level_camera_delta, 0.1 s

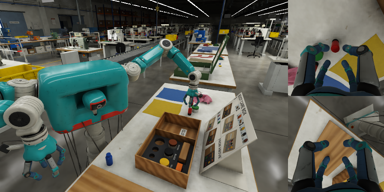R -306 414 327, 1 100 0, 55 0 83, 48, tips 0 -30 123, 31 0 123, 0 31 123, -31 0 123. L 337 524 948, 0 100 0, -44 0 -90, 44, tips 0 29 123, 29 0 123, 0 -29 123, -29 0 123. Base. Camera 616, 0 43 90, 100 1 0

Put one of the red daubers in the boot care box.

R500500500500500500501t500500500i500500500m500500500r500500500 L500508500500500500499t500500501i500500500m500500500r500500500 B500500500
